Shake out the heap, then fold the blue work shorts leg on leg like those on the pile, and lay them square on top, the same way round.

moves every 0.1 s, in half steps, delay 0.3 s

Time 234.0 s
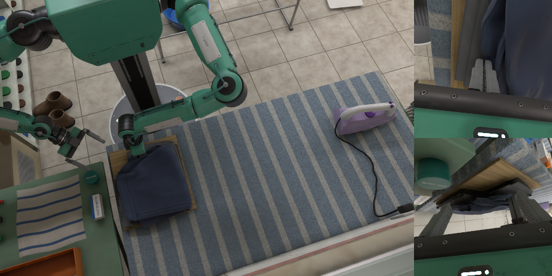C568 R389785343572564473536500593110e270703368 L430795349503600491529491405003e515708373

L502500502
L502496502
L502490502
L502482504
L502478504
L500476502
L500476502
L500478504
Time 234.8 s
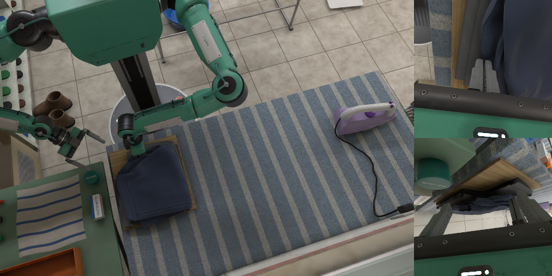C568 R389785343572564473536500593110e270703368 L430792350503600492529491405003e516707373

L502482504
L500486502
L500492502
L500496502
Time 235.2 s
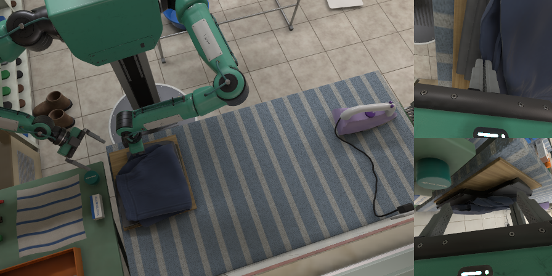C568 R389785343572564473536500593110e270702368 L430788350503600492529491405003e516704373

hold
hold
L502492502
L502486500
L502480500
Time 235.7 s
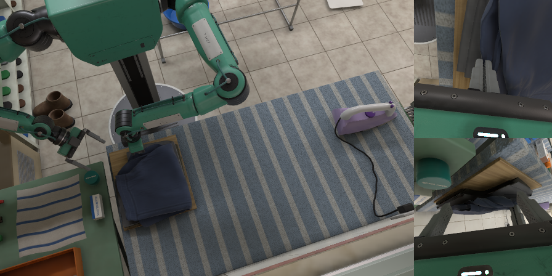C568 R389785343572564473536500593110e270702368 L430787349503600492529491405003e516704372

L502478500
L502476498
L502476498
L502478498
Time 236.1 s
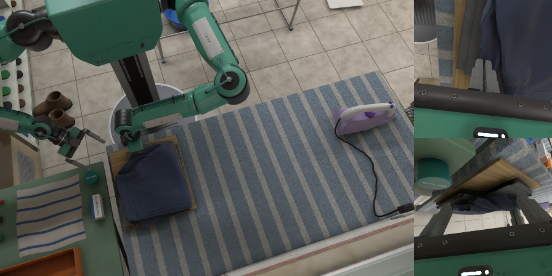C568 R389785343572564473536500593110e270702368 L431783349503600492529491405003e517702373

L502482500
hold
hold
hold
